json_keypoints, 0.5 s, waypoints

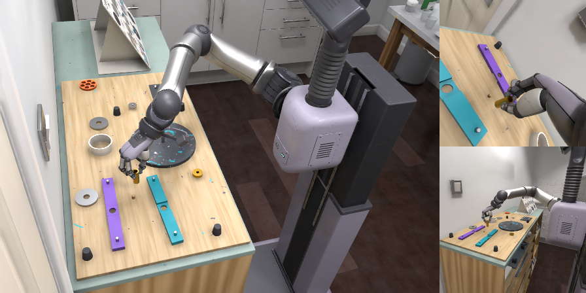R 523 -20 88, 0 0 -100, 95 30 0, 8, tips 12 28 105, 20 49 106, 5 49 105, -9 35 48. Base. Camera 615 756 898, -28 -69 -67, -95 30 9
{"arm": {"points": [523.7, -19.5, 207.9, 510.0, -23.9, 87.9, 536.9, -15.5, 87.9], "thumb": [12.2, 28.3, 104.6], "index": [20.1, 48.8, 105.8], "middle": [4.9, 49.2, 105.1], "ring": [-8.6, 34.6, 48.3]}, "base": [0.0, 0.0, 0.000]}

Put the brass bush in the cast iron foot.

{"arm": {"points": [455.9, -126.4, 246.7, 447.8, -132.0, 126.6, 464.2, -120.6, 126.7], "thumb": [15.2, 45.3, 98.6], "index": [18.1, 38.8, 101.8], "middle": [4.9, 42.2, 102.1], "ring": [-8.5, 34.8, 47.8]}, "base": [0.3, 0.3, 0.000]}
